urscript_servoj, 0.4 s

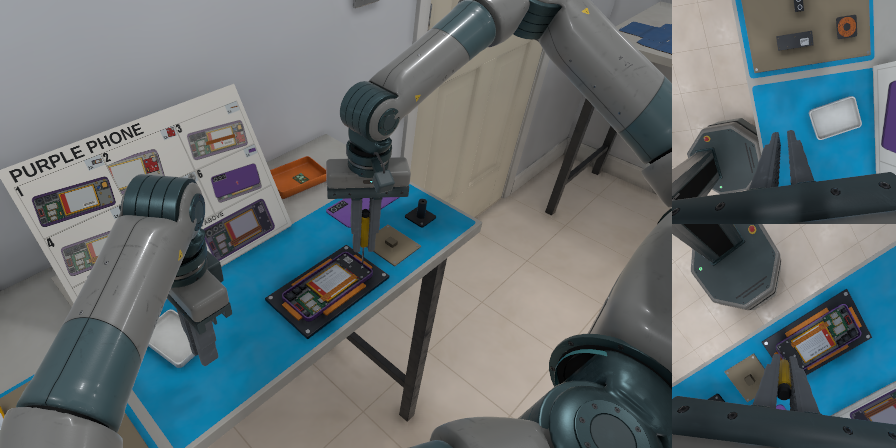R joints 120 9 -111 104 -64 70 126, 511 41 932, 0 0 -100, 67 75 0, 14. L joints 102 64 -87 116 -80 100 -39, 513 372 940, 0 0 -100, 100 -2 0, 13. Torso joints 579. Base. Camera 83 537 1545, 53 -53 -66, -70 -71 0
servoj([2.0869, 0.1592, -1.9338, 1.8143, -1.1142, 1.2153, 2.2063]) # right
rq_move(227) # right
servoj([1.7718, 1.1239, -1.5214, 2.0166, -1.3963, 1.7385, -0.6841]) # left
rq_move(230) # left
set_torso([0.579])
set_base([0.000, 0.000, 0.0000])

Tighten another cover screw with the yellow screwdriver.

servoj([1.9745, 0.1948, -1.7974, 1.8161, -1.2150, 1.3455, 1.1837]) # right
rq_move(255) # right
servoj([1.7697, 1.1246, -1.5226, 2.0173, -1.3983, 1.7363, -0.6847]) # left
set_torso([0.580])
set_base([0.000, 0.000, -0.0001])
